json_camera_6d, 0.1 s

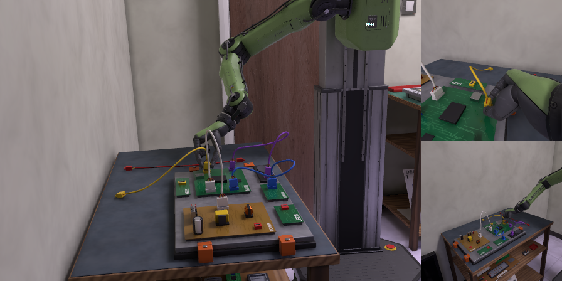R -13 69 1356, -1 96 -28, -100 -2 -5, 6, tips 18 31 124, 18 59 126, 7 45 62, -10 43 56. Base. Camera 1271, -5 -96 -27
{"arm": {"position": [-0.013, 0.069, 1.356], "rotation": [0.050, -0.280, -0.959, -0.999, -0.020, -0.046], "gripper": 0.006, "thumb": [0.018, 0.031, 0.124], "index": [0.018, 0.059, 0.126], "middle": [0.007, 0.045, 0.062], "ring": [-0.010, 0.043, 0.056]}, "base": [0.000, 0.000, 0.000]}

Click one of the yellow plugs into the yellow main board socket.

{"arm": {"position": [-0.012, 0.071, 1.356], "rotation": [0.054, -0.280, -0.958, -0.999, -0.018, -0.051], "gripper": 0.000, "thumb": [0.020, 0.049, 0.118], "index": [0.019, 0.040, 0.118], "middle": [0.007, 0.045, 0.062], "ring": [-0.010, 0.044, 0.056]}, "base": [0.000, 0.000, 0.000]}
